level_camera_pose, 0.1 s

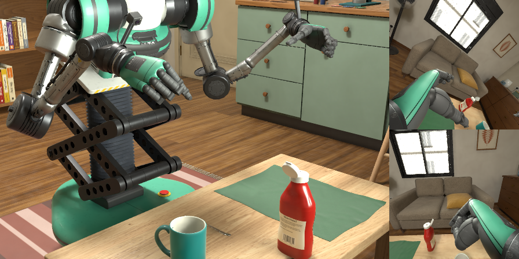R -19 274 1035, 72 68 10, 41 -31 -86, 0, tips 21 44 80, 17 48 125, 6 44 74, -10 40 67, -22 39 60. L 332 244 1511, -44 24 -87, -89 3 46, 96, tips 15 12 123, 21 -106 124, 4 -106 125, -13 -107 122, -28 -104 102. Camera 642, 0 32 95, 100 0 0
R495568509572568510541469414000t500500500i500500500m500500500r500500500l500500500 L583561628456524413411503546096t500500500i500500500m500500500r500500500l500500500

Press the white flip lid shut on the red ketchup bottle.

R506572507565575505549463421000
